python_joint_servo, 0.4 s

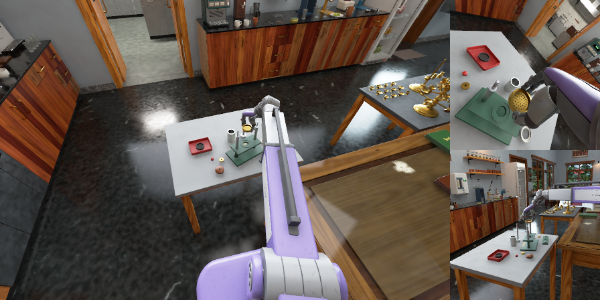R joints 17 89 164 26 -62 -46, 762 -132 228, -1 0 -100, 92 38 -1, 50, tips 15 14 122, 24 79 123, 7 78 123, -8 28 65, -17 31 57. Torso joints 703. Base. Head -12 49. Camera 33 154 920, 64 -14 -76, -21 -98 0
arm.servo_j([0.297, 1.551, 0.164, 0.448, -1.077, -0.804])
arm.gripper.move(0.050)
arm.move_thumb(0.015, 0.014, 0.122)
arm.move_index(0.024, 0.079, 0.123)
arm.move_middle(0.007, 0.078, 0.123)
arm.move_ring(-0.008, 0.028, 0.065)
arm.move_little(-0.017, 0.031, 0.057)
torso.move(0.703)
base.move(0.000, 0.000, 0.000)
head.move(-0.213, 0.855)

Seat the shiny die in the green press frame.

arm.servo_j([0.302, 1.406, 0.174, 0.487, -0.945, -0.886])
arm.gripper.move(0.035)
arm.move_thumb(0.016, 0.027, 0.120)
arm.move_index(0.023, 0.072, 0.122)
arm.move_middle(0.007, 0.070, 0.121)
arm.move_ring(-0.008, 0.029, 0.063)
arm.move_little(-0.016, 0.031, 0.058)
